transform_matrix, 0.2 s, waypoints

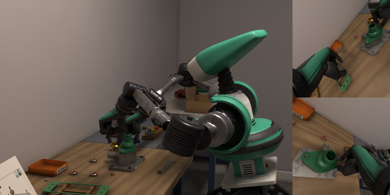R 485 -53 89, -2 0 -100, 95 -30 -2, 2, tips 15 35 124, 16 60 125, 7 43 73, -10 41 65, -22 39 59. L 454 225 166, 1 0 -100, -94 34 -1, 15, tips 15 -26 125, 15 -68 126, 6 -43 74, -10 -40 66, -22 -39 60. Base. Camera -103 1554 575, 31 -94 -17, -95 -31 1
right matrix: 0.297 0.955 -0.018 0.485 0.955 -0.297 0.005 -0.053 -0.001 -0.018 -1.000 0.089; gripper: 0.002; thumb: 0.015 0.035 0.124; index: 0.016 0.060 0.125; middle: 0.007 0.043 0.073; ring: -0.010 0.041 0.065; little: -0.022 0.039 0.059
left matrix: -0.337 -0.941 0.011 0.454 -0.941 0.337 0.003 0.225 -0.006 -0.009 -1.000 0.166; gripper: 0.015; thumb: 0.015 -0.026 0.125; index: 0.015 -0.068 0.126; middle: 0.006 -0.043 0.074; ring: -0.010 -0.040 0.066; little: -0.022 -0.039 0.060
base: 0.000 0.000 0.000

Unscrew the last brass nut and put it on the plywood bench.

right matrix: -0.126 0.992 -0.018 0.484 0.992 0.126 0.009 -0.051 0.012 -0.017 -1.000 0.089; gripper: 0.000; thumb: 0.016 0.045 0.121; index: 0.018 0.048 0.122; middle: 0.007 0.043 0.070; ring: -0.010 0.041 0.062; little: -0.021 0.039 0.056
left matrix: -0.337 -0.941 0.010 0.454 -0.941 0.337 0.003 0.225 -0.006 -0.009 -1.000 0.166; thumb: 0.015 -0.026 0.124; middle: 0.006 -0.043 0.073; little: -0.021 -0.039 0.059
